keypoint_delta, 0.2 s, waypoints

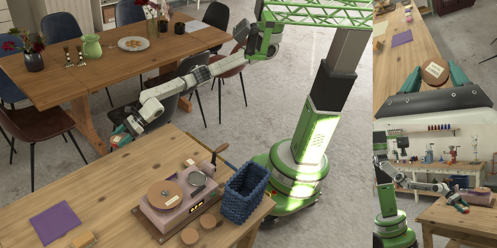R -266 992 1095, -73 53 -43, -50 1 86, 66. Camera 1966, 3 63 78, 100 -5 0

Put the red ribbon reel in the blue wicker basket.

R523480489500503504509512498
